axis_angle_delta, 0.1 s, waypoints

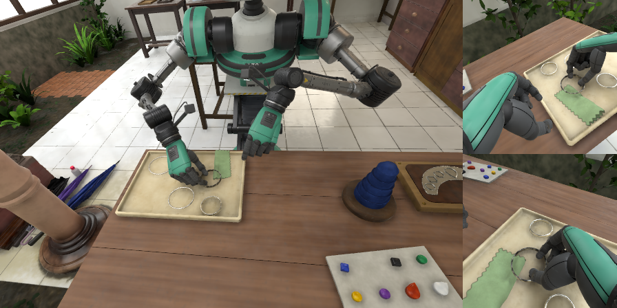R 561 -134 21, -8 49 -87, 99 16 -1, 10, tips 15 29 124, 15 64 125, 6 44 75, -10 40 66, -22 39 59. L 508 -5 86, -6 -37 -93, -98 19 -1, 23, tips 15 -20 125, 15 -74 125, 6 -44 74, -10 -41 66, -21 -39 60. Base. Camera 951 39 515, -70 -14 -70, -11 99 -9

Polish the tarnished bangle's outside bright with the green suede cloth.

right position: 0.0 0.0 -0.1; rotation: 0.00 0.00 1.00 0.9; gripper: 1.1; thumb: -0.2 0.0 0.0; index: 0.0 0.0 0.0; middle: 0.0 0.0 -0.1; ring: -0.1 0.0 0.0; little: 0.0 0.0 -0.1
left position: -0.4 -3.1 -1.1; rotation: 0.27 0.06 0.96 10.2; gripper: 2.4; thumb: -0.1 0.1 -0.1; index: 0.1 0.0 0.1; middle: 0.0 0.0 -0.2; ring: 0.0 0.0 -0.2; little: 0.0 0.0 0.0
base: 0.0 0.0 0.0
